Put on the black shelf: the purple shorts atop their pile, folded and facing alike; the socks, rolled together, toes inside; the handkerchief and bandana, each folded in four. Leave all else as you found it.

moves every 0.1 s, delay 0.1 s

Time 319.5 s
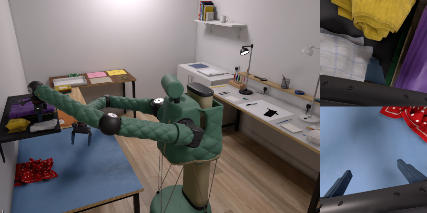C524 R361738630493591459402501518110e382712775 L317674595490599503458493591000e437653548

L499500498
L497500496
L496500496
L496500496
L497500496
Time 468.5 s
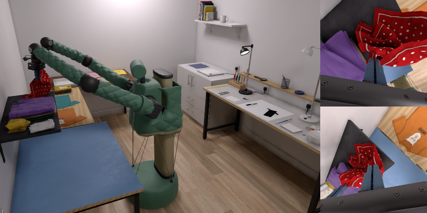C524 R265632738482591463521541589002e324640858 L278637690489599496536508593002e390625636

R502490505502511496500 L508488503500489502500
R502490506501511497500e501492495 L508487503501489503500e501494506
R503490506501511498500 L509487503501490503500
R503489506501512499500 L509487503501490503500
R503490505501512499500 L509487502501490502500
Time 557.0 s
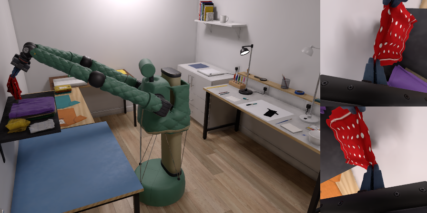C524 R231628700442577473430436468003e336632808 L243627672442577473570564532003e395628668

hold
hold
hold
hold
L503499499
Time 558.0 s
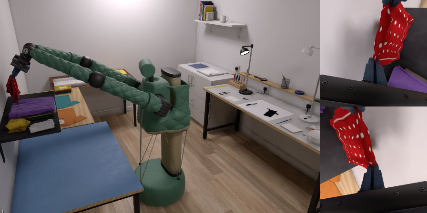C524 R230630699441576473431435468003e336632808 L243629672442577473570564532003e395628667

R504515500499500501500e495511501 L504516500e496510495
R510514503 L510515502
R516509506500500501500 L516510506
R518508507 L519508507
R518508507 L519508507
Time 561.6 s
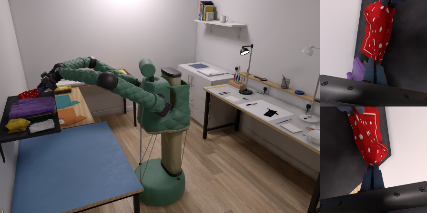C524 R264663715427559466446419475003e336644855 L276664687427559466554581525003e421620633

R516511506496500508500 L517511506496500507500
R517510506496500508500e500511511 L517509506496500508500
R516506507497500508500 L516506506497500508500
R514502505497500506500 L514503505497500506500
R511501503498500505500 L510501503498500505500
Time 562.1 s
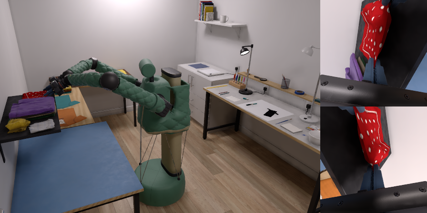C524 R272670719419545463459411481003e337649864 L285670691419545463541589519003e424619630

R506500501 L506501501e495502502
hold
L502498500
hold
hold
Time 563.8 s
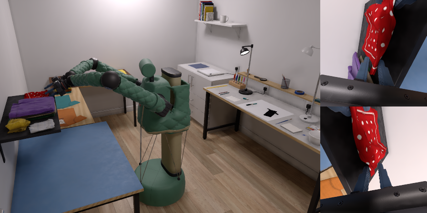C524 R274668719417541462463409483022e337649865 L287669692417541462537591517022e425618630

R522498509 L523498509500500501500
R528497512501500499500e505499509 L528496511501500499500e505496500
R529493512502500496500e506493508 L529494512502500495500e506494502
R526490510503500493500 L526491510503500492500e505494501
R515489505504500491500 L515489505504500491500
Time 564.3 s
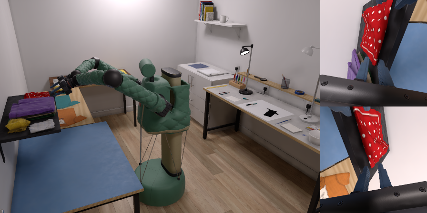C524 R285668725418542462462409482022e340648871 L298668697417542463538591517022e430614630

R505488501505500490500 L505488501505500490500
R500487498505500489500 L500488499505500490500
R500485498505500490500 L500485499505500490500
R501483499505500490500 L501483499505500490500
R501482500504500490500 L501482499504500490500
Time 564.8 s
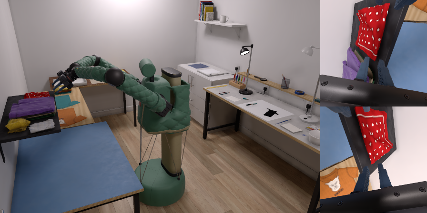C524 R288662726427560467446420475022e342642869 L301662698427560467554580525022e432612629

R500481499504500490500 L500482498504500490500
R498482498505500490500 L498483498505500490500e490503507
R497483497505500490500 L497482497505500490500
R498483497505500490500e498490480 L498482497504500490500
R498483498505500490500 L498483498504500490500
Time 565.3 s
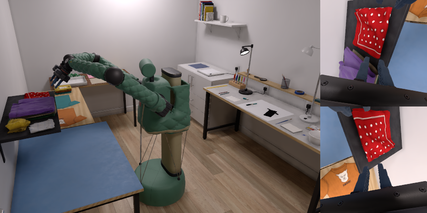C524 R287653725440575472432434469022e342637862 L300653698440575473568566531022e431612631

R498483498504500491500 L497484498505500491500
R495484497504500491500 L495485497505500490500
R492485495505500490500 L493486495504500490500
R490485494505500490500 L490485494504500490500
R488485493505500490500 L488485493505499490500e477507518
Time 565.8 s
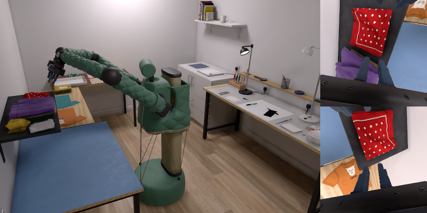C524 R284645724455587479421451463022e341631852 L297645696455587480579549536022e425614636

R486485493504501490500 L486485493505499490500
R485485492504501491500 L485485492504500491500
R483485491505500491500e495496457 L483486491504500491500
R483486490505500491500e496496455 L483486490504500491500
R487488492504500492500 L486489492503500492500
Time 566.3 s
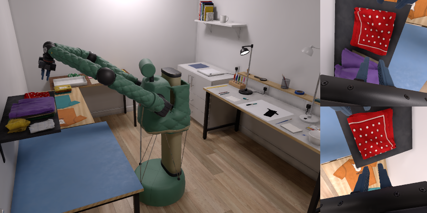C524 R275638720473595487413470460022e340627836 L288638692473595488587530540022e414616645

R491492495502500495500 L491491495502500495500
R496494498501500498500 L497494498501500498500
hold
hold
hold
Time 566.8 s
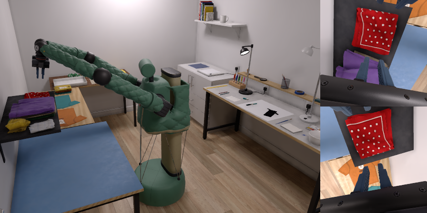C524 R270634718482598491411480459022e339626826 L283634690481598491589521541022e408619653

hold
hold
R500500499 L500500499
hold
R501499499 L501499499
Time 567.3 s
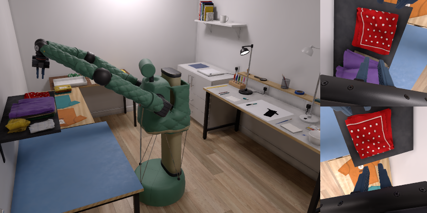C524 R270635718481598491411479459022e339626825 L283635690481598491589521541022e408619653

hold
hold
R509500503499503500503 L505497491500499500500
R516502507498507500510 L507496481501497500504e498505496
R523502512496511501500 L511495470502494500500e502505490
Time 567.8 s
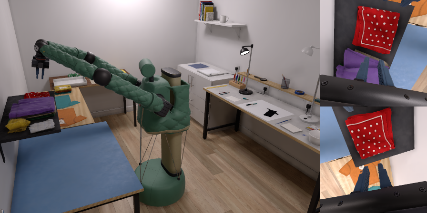C524 R271636719481598491410479462030e339626827 L283635687481598491588521542022e408619652

R530504515495513501506e502503527 L514494463502493500507e504506485
R532505518495515501500e503503530 L515494459502492500500e504507483
R532504517495515501507e503504527 L514493459501492500503e504507485
R531505517495514500500e503505526 L513494458501492500500e503507486
R531505517495514500506e504504525 L512494460502493500504e503507487
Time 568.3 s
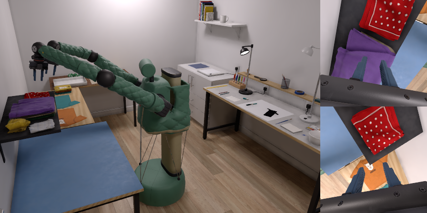C524 R286639727476596488404474488045e342626845 L289632667482598492582519554032e415618642

R532505518495515500500e505504525 L513494459502493500500e504507487
R531505517495515500506e505504522 L514494460501493500500e503507489
R532505517495515501500e506504522 L514494458501492500500e503507489
R531505517495514501503e506504521 L514494460502492500504e502507490
R525504514496511500500 L511495468502494500500
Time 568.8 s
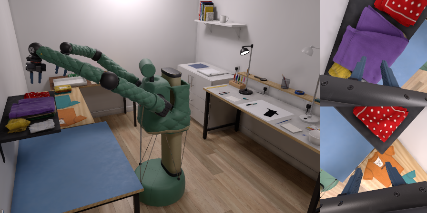C524 R303642737470594486405473518060e347627861 L296629646483598492573517566040e423619632

R518502510497508500500 L508496476501496500500
R509501504499504500500 L504498488500498500500
hold
hold
hold
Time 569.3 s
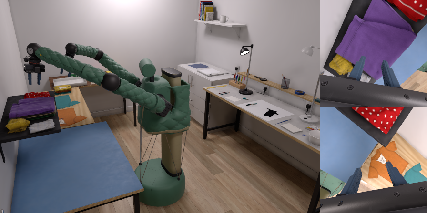C524 R308644741469594486408474528060e350628868 L298629637484598493570516570040e425620628

hold
hold
R503497500 L503498500
R503497500 L504498500
R503497499
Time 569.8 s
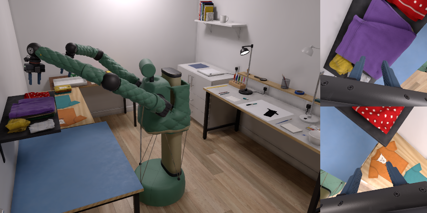C524 R309643741469594486408474528060e350628868 L298628637484598493570516570040e426620628

hold
hold
hold
L504499491501498500500
L506499482501496499503
L509501471501494499500e496507497
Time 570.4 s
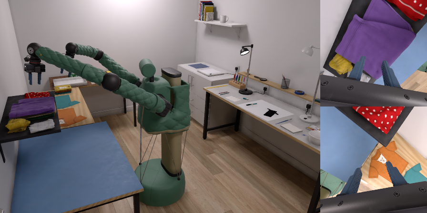C524 R309643741469594486408474528060e350627868 L299628636484598493569516570040e426620627

L510503466501493499505e498507496
L512504462502492499500e498510493
L511506462502491499500e496512493
L511508463502491499500e496512493
L510509465502491499504e495513494
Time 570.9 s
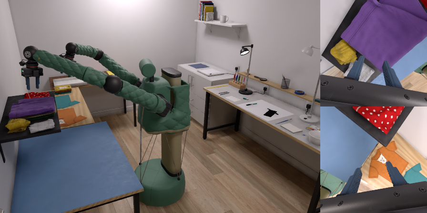C524 R309643741469594486408474528060e350627868 L304631618487599494559512580045e430622622

L510511464502490499500e495514493
L511513464502490499500e494514493
L511515466502489499500e493515493
L510517467502488498500e492516495
L509521470502489498500e490516494
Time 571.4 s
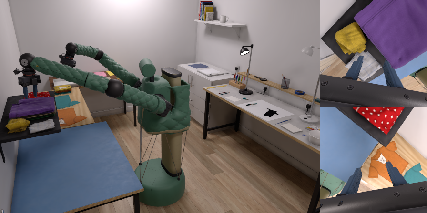C524 R309643741469594486408474528060e350628868 L308638599490599496543508590049e433627615

L508524474501489498500e491517494
L508527476501489497500e491518494
L507528479502489497500e490518495
L505524484502491498500e491517497
L504518489501494499500
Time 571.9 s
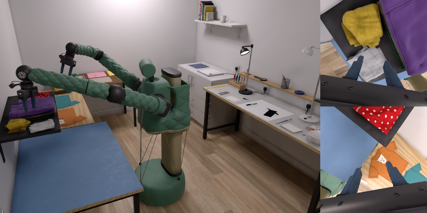C524 R309643741469594486408474528060e350627868 L312652585496600498524503597049e434633609

L503508496
L502501500500499500500
hold
L501498501
hold
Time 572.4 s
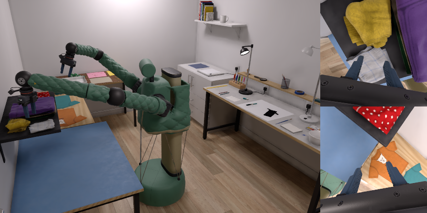C524 R309643741469594486408474528060e350627868 L313657582497600499518502598049e435636607

hold
L501499501
L500499502
hold
hold
hold
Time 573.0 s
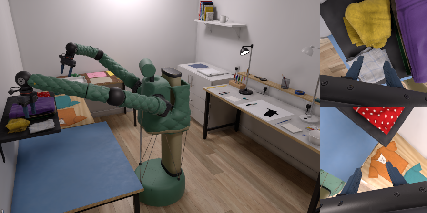C524 R309643741469594486408474528060e350627868 L312657582497600499518502598049e435636608

L501502501
L500507501500501500500
L498513502500502499500
L497517502501503499500
L497519502501503498500
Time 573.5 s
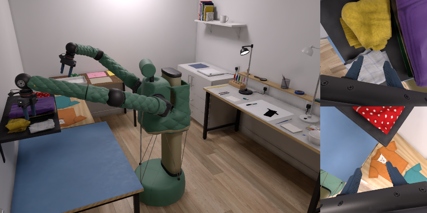C524 R309643741469594486408474528060e350627868 L311663582498600499521501598049e434639607

L498518502500503498500e485512505
L498514503500503499500e486509505
L499509502e487509505
L500504501500501500500
hold
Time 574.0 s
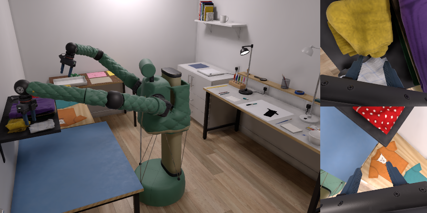C524 R309643741469594486408474528060e350627868 L309670583500600500524500597049e433641606

hold
L502499501
hold
hold
L502502500
L502505501
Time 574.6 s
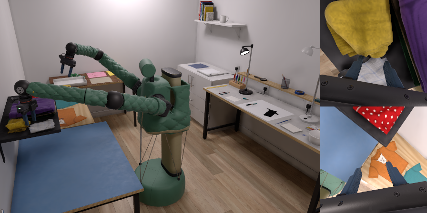C524 R309643741469594486408474528060e350628868 L309670583500600500525500597049e433641606

L502506501
L502505501
L502503501
hold
hold
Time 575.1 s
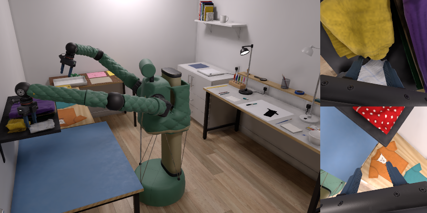C524 R309643741469594486408474528060e350628868 L310673583500600500525500597049e433643605

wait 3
L501500500
L501501501
L502502501
L502502501
hold
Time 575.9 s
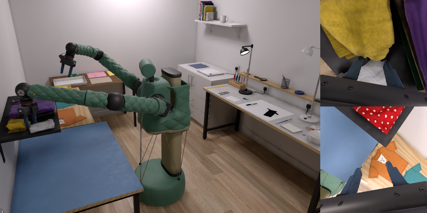C524 R309643741469594486408474528060e350628868 L310674583500600500525500597049e434643604

L501501500
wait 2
L502502501
hold
L501501500
L501501500501500499497
